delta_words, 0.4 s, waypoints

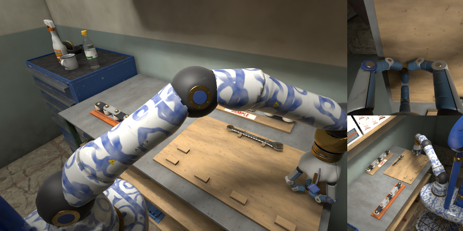R 341 524 332, 1 100 -1, -36 1 93, 12, tips 0 -15 131, 11 6 132, -13 7 132. Base. Camera 542, -4 58 82, 100 7 0

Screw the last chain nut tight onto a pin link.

R left 29 up 56 away 18 ccw 9 close 12t500505497i492496495m508496495 B500500500
